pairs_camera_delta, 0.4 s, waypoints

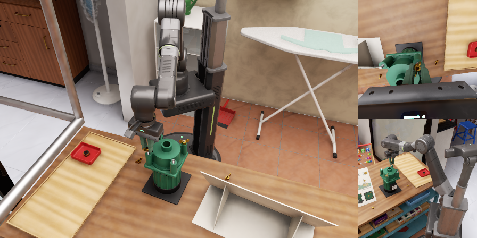R -111 102 1047, -1 74 67, -92 -27 28, 14. Base. Camera 1037, 2 -74 -67

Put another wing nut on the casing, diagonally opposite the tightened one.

position x=+0 y=+8 z=+8 grip=-13 | base forward=+0 left=+0 turn_left=+0.0
